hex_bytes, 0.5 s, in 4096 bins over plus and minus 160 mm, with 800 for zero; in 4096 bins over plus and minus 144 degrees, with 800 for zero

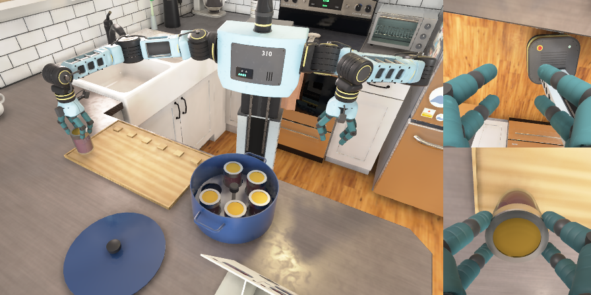R -525 626 854, 0 100 -1, 92 0 -39, 45, tips 20 -30 130, 19 31 130, -19 32 131, -19 -32 131. L 350 533 708, 0 100 0, -94 0 35, 38, tips 18 27 131, 19 -27 131, -19 -27 131, -19 27 131. Base. Camera 754, 0 64 77, 100 -1 0

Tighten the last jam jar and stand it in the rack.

7ABDD46AB800803703BA78008008008008008008008008008008008007FD7F3803800800800A94800800800800800800800800800800800800800800800
